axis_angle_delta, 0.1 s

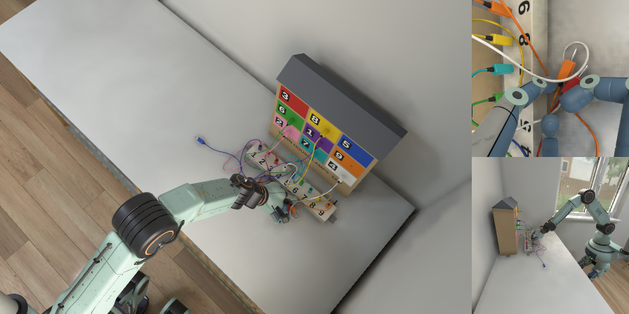R 603 -249 18, 48 -51 -71, -49 52 -70, 9, tips 0 0 146, 17 10 108, -16 9 108. Base. Camera 191 -310 1284, 32 21 -92, 58 -81 1

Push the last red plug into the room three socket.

position: -0.1 0.3 0.1; gripper: 1.0; thumb: 0.0 -0.1 0.1; index: 0.0 0.0 0.0; middle: 0.0 0.0 0.0
base: 0.0 0.0 0.0
